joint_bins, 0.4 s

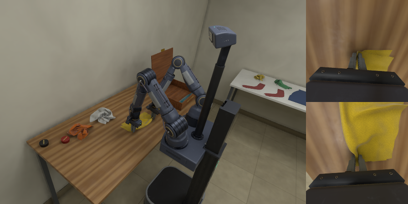R joints -23 52 -5 114 -43 23 -25, 396 -66 17, 5 0 -100, 100 -9 5, 10. L joints -15 47 -16 116 -27 19 -61, 415 172 17, 5 0 -100, 100 0 5, 6. Torso joints 592. Base. Camera -261 1013 1006, 44 -71 -55, -80 -59 11

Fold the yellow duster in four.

131 111 137 131 134 143 120 12 128 110 133 131 130 145 124 0 128 128 128 128
